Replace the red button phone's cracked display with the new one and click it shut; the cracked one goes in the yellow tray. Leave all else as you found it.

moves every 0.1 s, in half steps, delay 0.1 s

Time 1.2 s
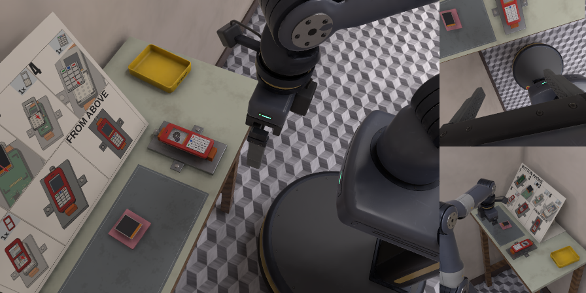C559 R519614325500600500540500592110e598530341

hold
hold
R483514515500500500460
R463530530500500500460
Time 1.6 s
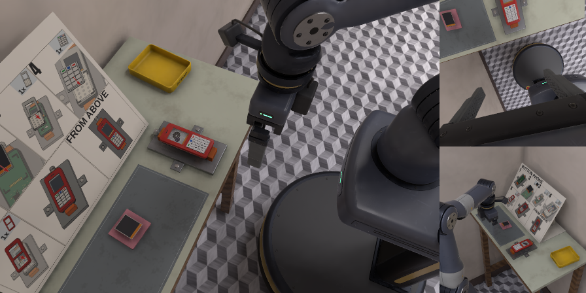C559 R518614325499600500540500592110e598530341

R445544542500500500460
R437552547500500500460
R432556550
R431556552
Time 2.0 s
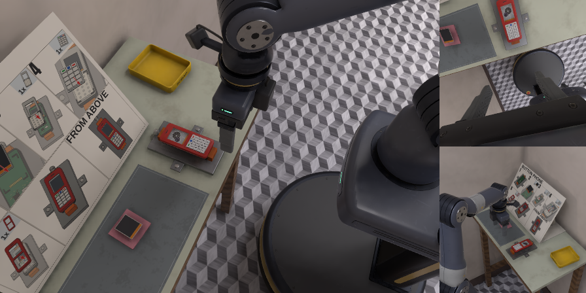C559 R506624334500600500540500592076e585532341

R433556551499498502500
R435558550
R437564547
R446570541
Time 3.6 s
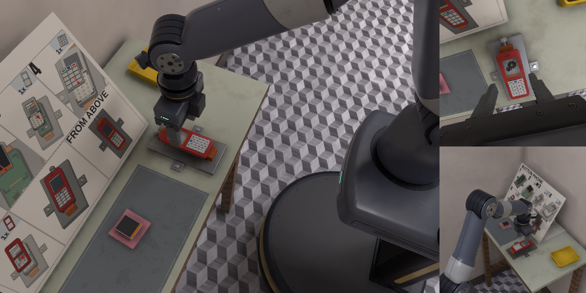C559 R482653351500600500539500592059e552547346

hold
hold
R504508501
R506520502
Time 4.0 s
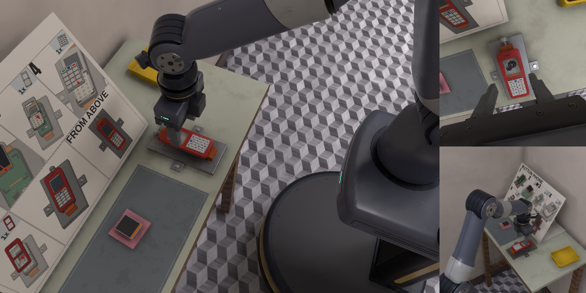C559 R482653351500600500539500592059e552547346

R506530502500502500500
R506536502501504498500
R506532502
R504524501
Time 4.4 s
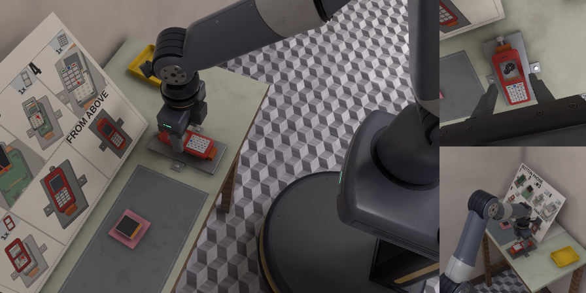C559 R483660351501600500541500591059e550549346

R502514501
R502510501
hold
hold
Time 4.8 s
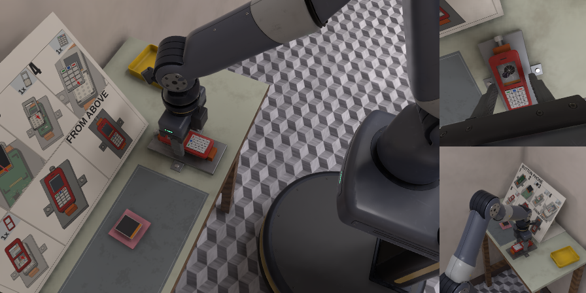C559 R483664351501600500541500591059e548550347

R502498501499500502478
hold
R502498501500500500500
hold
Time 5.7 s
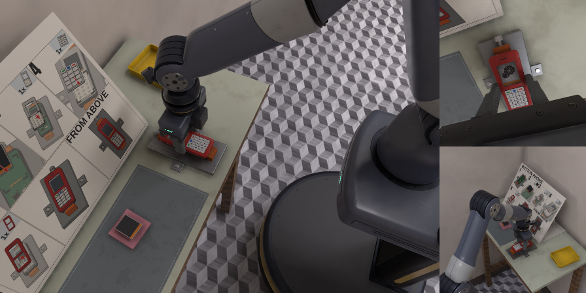C559 R483663351500600500541500591047e548550347

R494466481
R479480452
R466500426
R461516415
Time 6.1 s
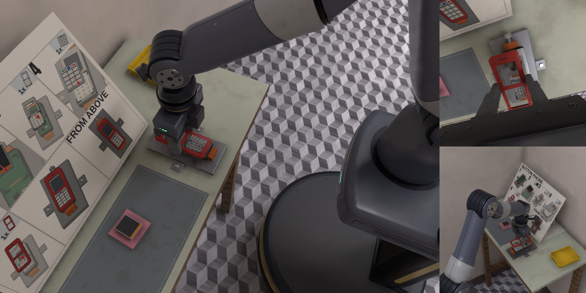C559 R481657346500600500541500591047e549549344

R463528416
R474540439
R486548464
R495538487
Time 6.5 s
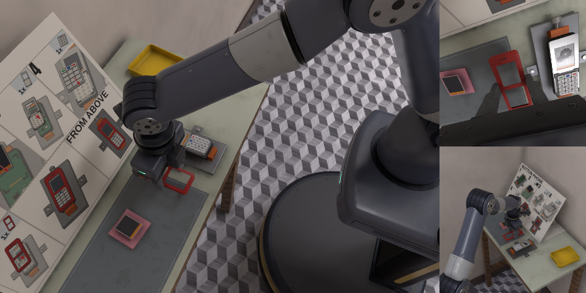C559 R473664328501600500541499591047e541556336

R499526497
R502514501
R503510502
hold
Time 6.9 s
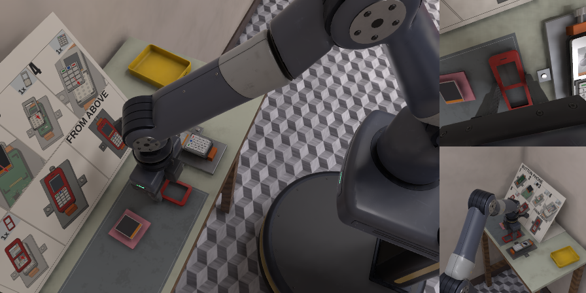C559 R472670326500600500541500591047e538559335

hold
R503500502500500500512
hold
hold
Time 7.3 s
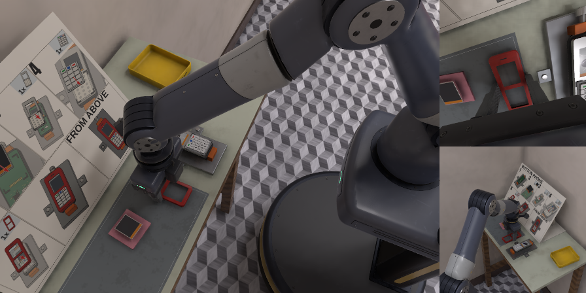C559 R472671326500600500541500591051e538559335

hold
hold
hold
R502488501
R502478501
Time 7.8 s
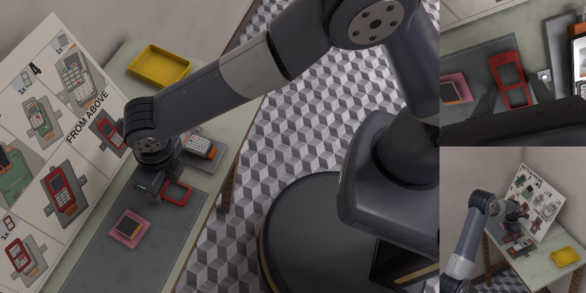C559 R472671327500600500541500591059e538560335

R504460508
R511448520500500500493
R523450545
R535464570
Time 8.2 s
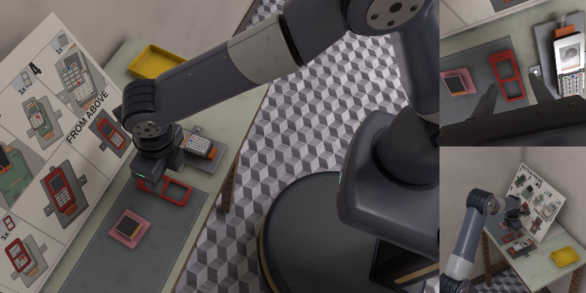C559 R474662329500600500541500591054e542555336

R539472582
R538480576
R530490562
R523498545
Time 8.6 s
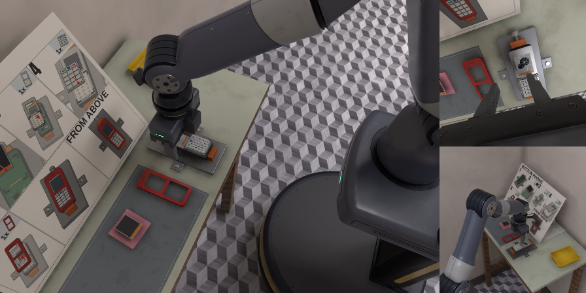C559 R481657346500600500541500591052e549549344

R512504525
R507508512
hold
R502502501
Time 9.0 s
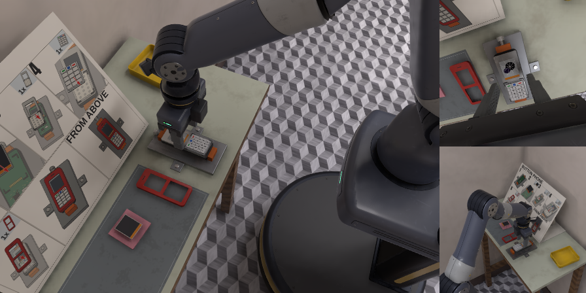C559 R483658351500600500541500591052e550548346

hold
hold
R503506499
R503516499
R503518499
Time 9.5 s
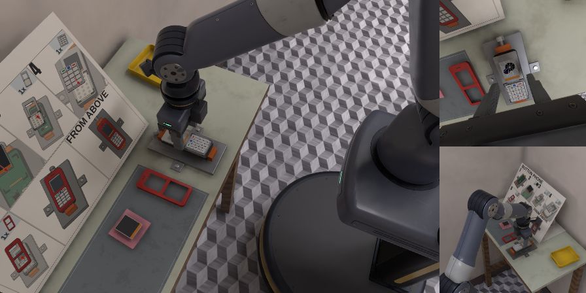C559 R483659351500600500541500591052e550548346

R503516499
R503512499
R502508501
hold
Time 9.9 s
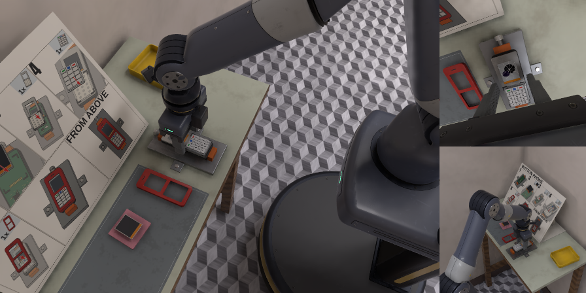C559 R484663351500600500541500591052e548550347

R502500501
R502498501500500500479
hold
hold
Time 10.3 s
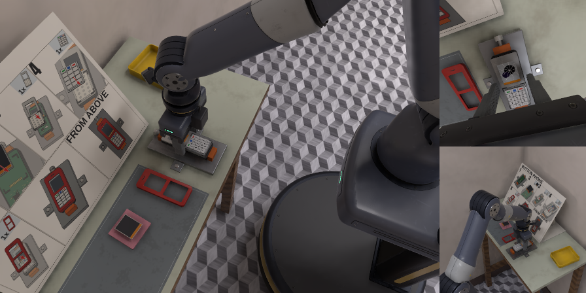C559 R483663351500600500541500591049e548550347

hold
hold
hold
R502492501
R503484502
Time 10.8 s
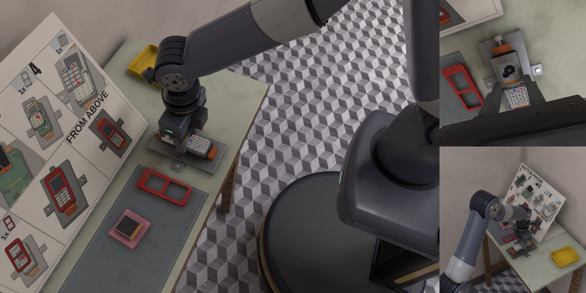C559 R483663351500600500541500591041e548550347

R506472509
R511468520
R523480547
R536500575
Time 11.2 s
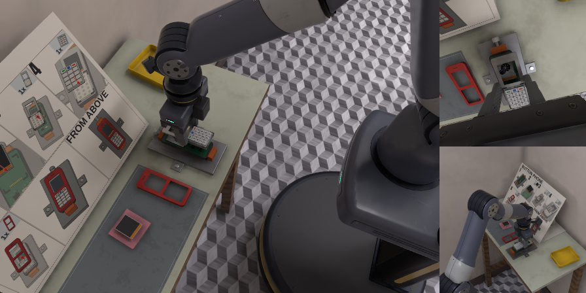C559 R485658354500600500541500591041e551548347

R542516587
R540526583
R530538562
R517546536
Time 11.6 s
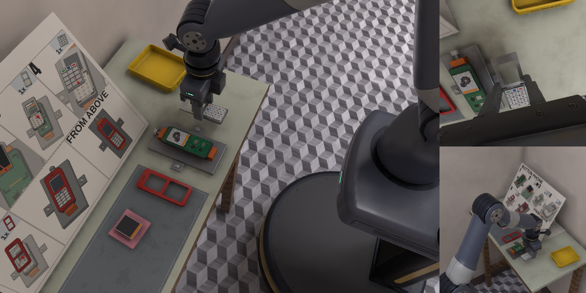C559 R493662372500600499541500591041e554547355

R509540516
R504528505
R503516499
R501508498
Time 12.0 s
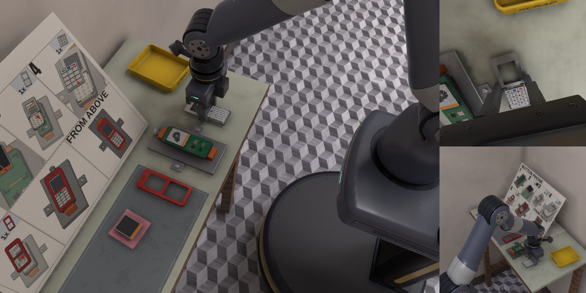C559 R494670375501600500541500591041e550550359

hold
R502500501
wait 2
R502500501500500500511
hold
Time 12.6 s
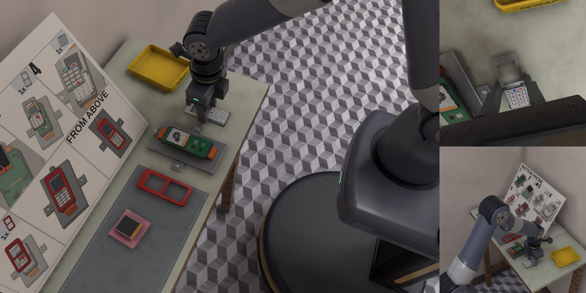C559 R494671375501600500541500591042e549550359

hold
hold
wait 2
R501490498
R501478498
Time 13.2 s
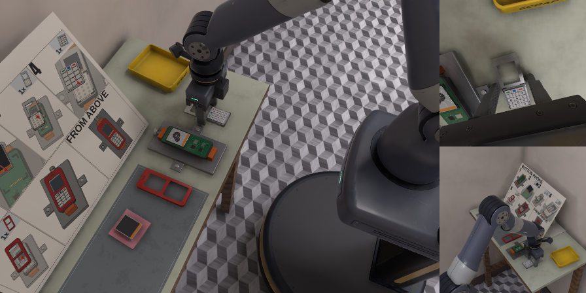C559 R494671375501600500541500591052e549551359

R497460493
R488446482500500500488
R472452459
R457464439
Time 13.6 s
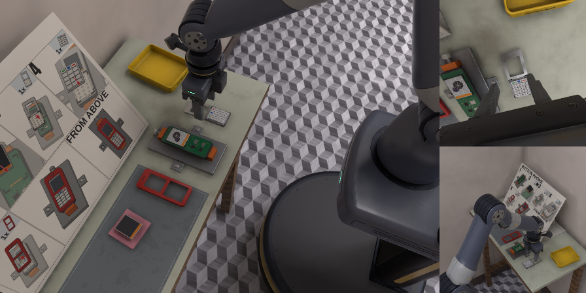C559 R492662372501600500541500591047e553547357

R447474428
R449482429499500502500
R462496445
R474506463
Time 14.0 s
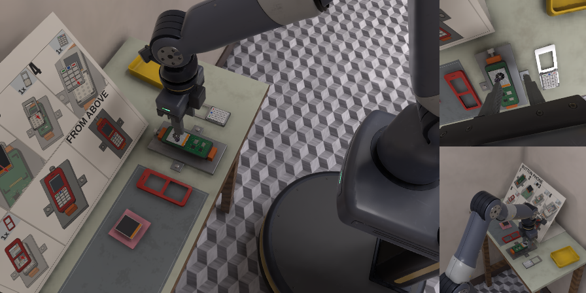C559 R481657357500600500541500591040e550549350

R489512480
R497512493
hold
R502502501
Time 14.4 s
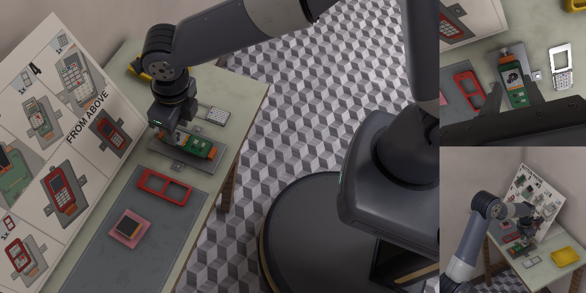C559 R479660353500600500541500591040e547551347

hold
hold
R502508501
R504516501
R504516501
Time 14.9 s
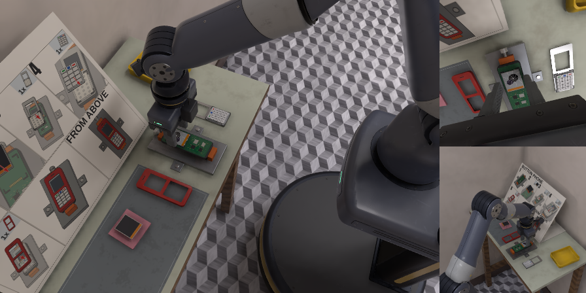C559 R479661353500600500541500591040e546551348

R502510501
R500506500
hold
R502498501
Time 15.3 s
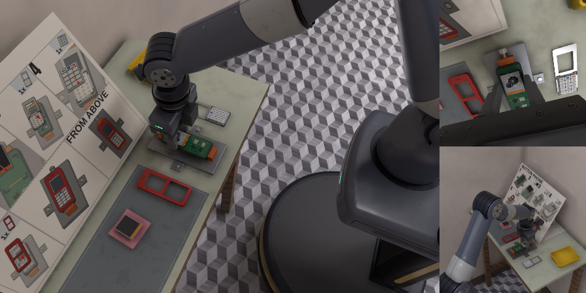C559 R479664353500600500541500591040e545552348

R502498501502500501483
hold
R503498499500500500500
hold
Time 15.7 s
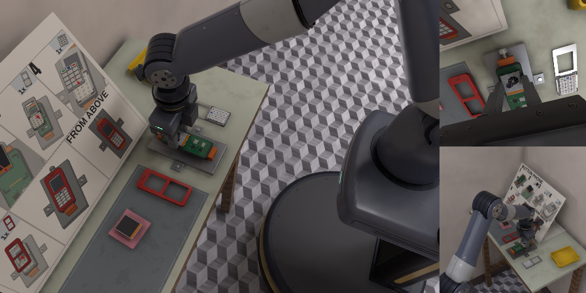C559 R479664353500600500541500591034e545552347

R502498501
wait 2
R502490501
R502480504
R500468514
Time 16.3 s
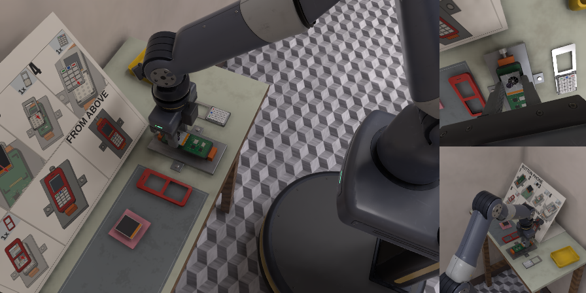C559 R479662353500600500541500591033e545552347

R495462528
R488474557
R483490582
R482502594
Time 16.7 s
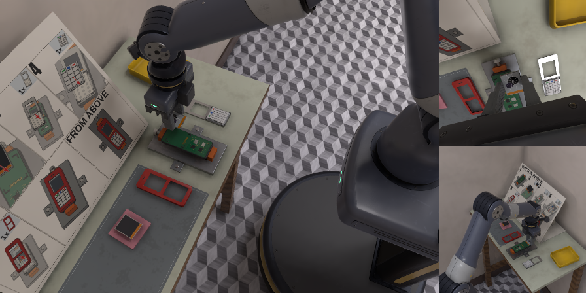C559 R477656360500600500541500591033e547551350

R480504597
R481504596
R479504595
R479504595
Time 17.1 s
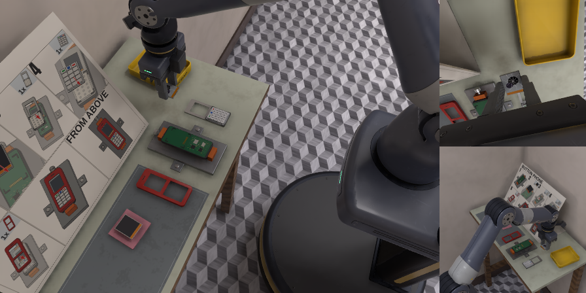C559 R472657383500600500541500591033e543556360

R479504595
R483508582
R487514566
R493516539
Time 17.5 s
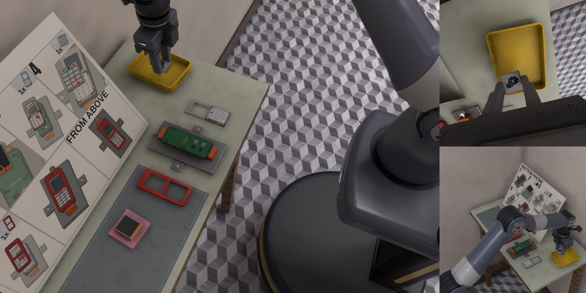C559 R467659402500600500541500591033e538565371

R499514516
R502508504
R502502501
hold
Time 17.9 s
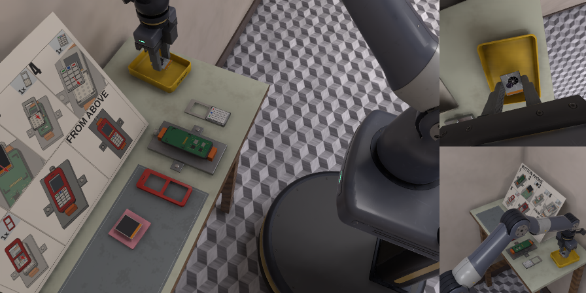C559 R466662406500600500541500591033e537569374

hold
R503514499
R504528501
R503534502
R503528502
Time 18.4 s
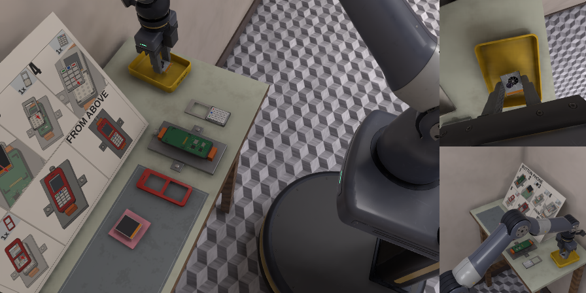C559 R466664406500600500541500591033e536570374

R503518499
R503510499
hold
hold
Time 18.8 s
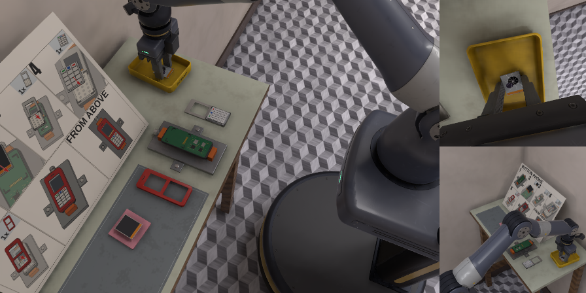C559 R467670406500600500541500591033e535572375

R500500500500500500510
R500498500500500500509
R503498499
hold
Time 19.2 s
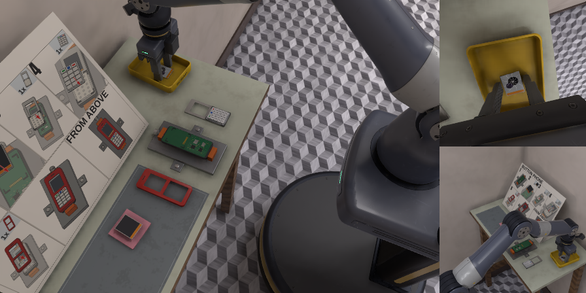C559 R466670406500600501541499591042e535572375

hold
hold
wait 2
R500486500
R501472498500500500503
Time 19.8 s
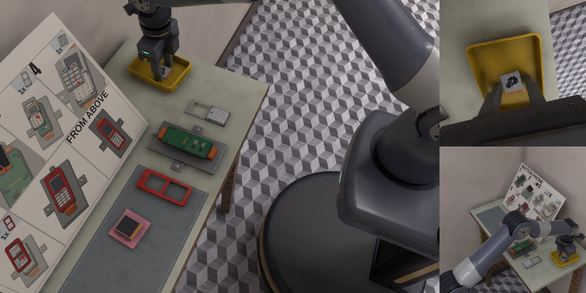C559 R467670406500600500541500591042e535572375

R505452486
R509438470500502500500
R514450440
R522474411498502499500
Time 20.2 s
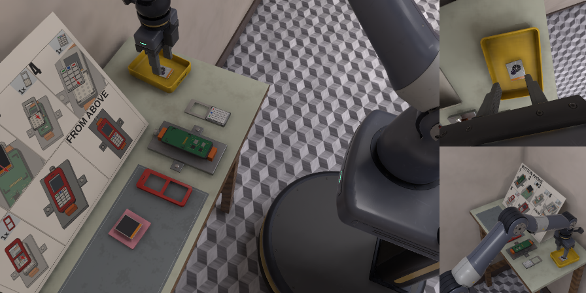C559 R468659402500600501542499591045e538566372

R520488395
R514492394500504500500
R503496393
R494500395500504500500
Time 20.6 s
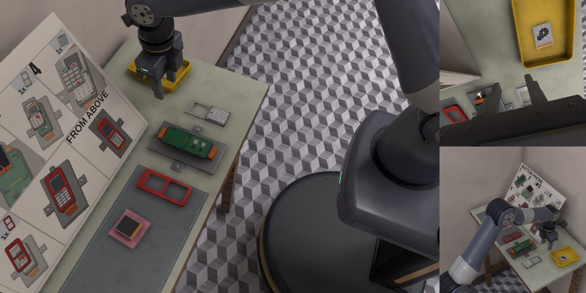C559 R471657379500600501544499590045e542557361

R486504396
R482504396497504501500
R480504397497504501500
R480504397500504500500
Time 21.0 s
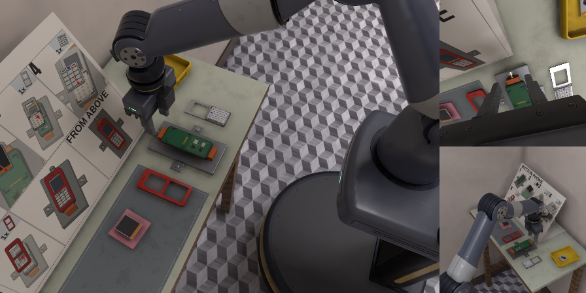C559 R467658356500600500546500589045e541557350

R480506394500504500500
R479506396
R479504396499504502500
R480504397
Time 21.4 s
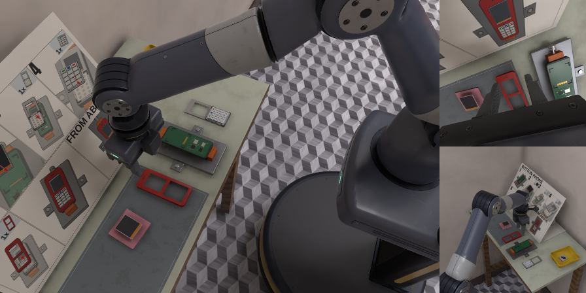C559 R463659332500600500548500588045e537560339

R480504397500502500500
R479506403500502500500
R485510422
R491512446497502501500
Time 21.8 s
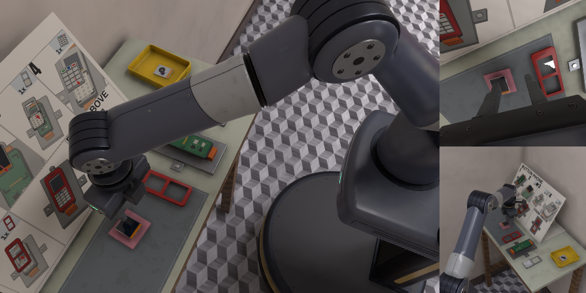C559 R458661311500600501550499586045e533566328

R496512471
R500512490
R501506498
hold
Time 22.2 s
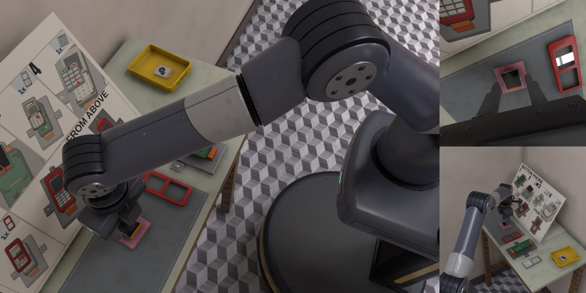C559 R457664305500600500551500586045e532570324

hold
R503508499
R502516497
R504518498
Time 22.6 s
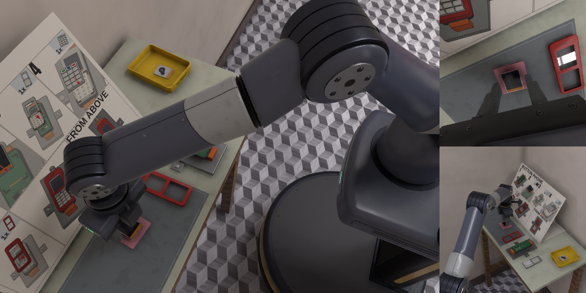C559 R457665304500600500551500586045e531570324

R502510501
R502504501
hold
hold
